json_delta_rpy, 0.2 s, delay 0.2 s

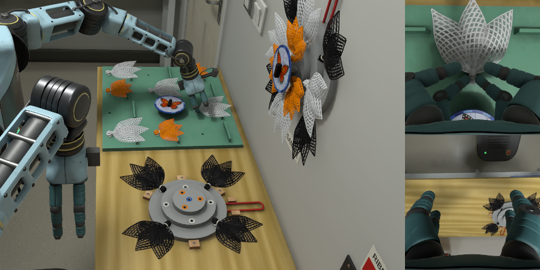R 249 -262 301, 0 0 -100, 0 100 0, 112, tips 19 -66 131, 19 66 131, -19 66 131, -19 -66 131. L 629 417 27, 38 0 -93, 1 -100 0, 28, tips 19 22 109, 19 -22 109, -19 -11 130, -19 12 130. Base. Camera 323 -842 926, 20 76 -62, 98 -16 11

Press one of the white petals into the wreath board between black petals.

{"left": {"position": {"x": 0.1, "y": -1.1, "z": 15.5}}}
